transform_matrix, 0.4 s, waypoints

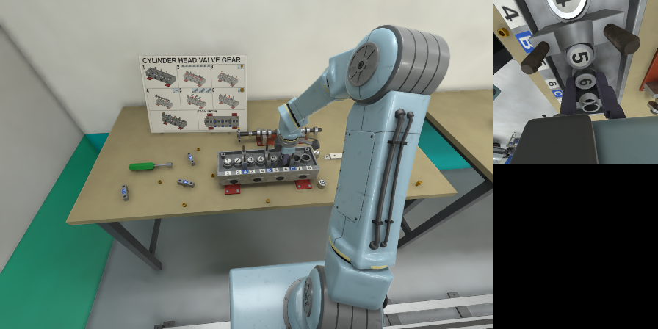R 516 0 94, 0 0 -100, 100 -1 0, 27. Base. Camera 17 178 672, 64 -5 -76, -8 -100 0
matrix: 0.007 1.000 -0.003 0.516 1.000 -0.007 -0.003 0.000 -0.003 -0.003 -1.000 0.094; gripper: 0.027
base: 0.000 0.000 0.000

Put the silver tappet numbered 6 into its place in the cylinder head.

gripper: 0.037
